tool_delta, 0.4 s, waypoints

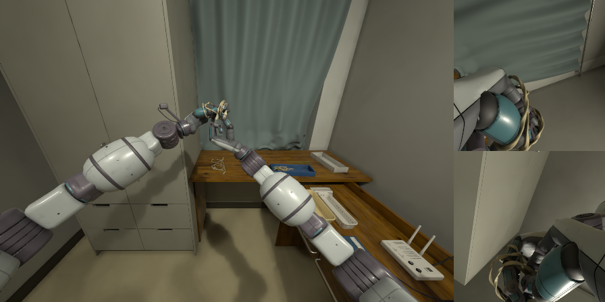R -35 106 634, -16 -96 24, -97 19 13, 0, tips 22 49 151, 25 70 154, 9 56 79. L -10 76 638, 95 -31 -10, -10 0 -100, 0, tips 22 -46 154, 29 -65 155, 6 -57 153. Base. Head 0 23. Camera 771, 0 39 92, 100 0 0

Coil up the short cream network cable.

R501499496500500500500t501510497i502487495m500500500 L500500500501500500500t504466485i500524489m501507496 B500500500
